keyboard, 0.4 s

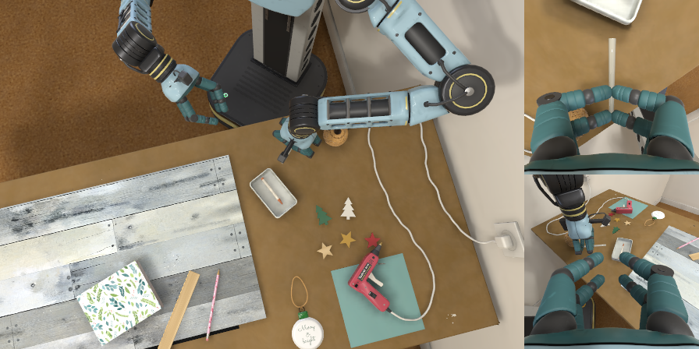R -110 867 289, 69 52 -50, -58 0 -81, 20, tips 19 -18 131, 19 18 131, -19 18 131, -19 -18 131. L 85 1024 262, -1 100 0, -85 -1 52, 0, tips 19 7 108, 19 -7 108, -19 -7 108, -19 7 108. Camera 1085, 0 99 17, 100 0 0

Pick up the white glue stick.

R> d26 f12 s17 q4 x1 L> d1 r12 s17 k1 e16 j2 thumb 0 -2 -2 index 0 3 -4 middle 0 2 -2 ring 0 -2 -2
